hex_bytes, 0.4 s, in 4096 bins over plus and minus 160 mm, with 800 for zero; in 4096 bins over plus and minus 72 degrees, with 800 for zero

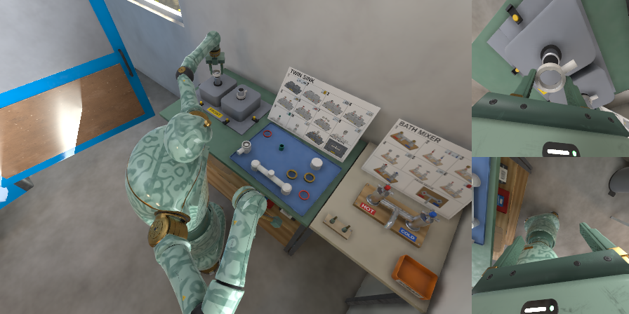R 21 775 236, 0 100 0, -10 0 -100, 110. L -143 866 1236, 0 100 -1, 100 0 -2, 55. Base. Camera 1067, -2 83 56, 100 3 0

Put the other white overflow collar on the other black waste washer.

8008008008008008000008E17D88F3800800800930800800800
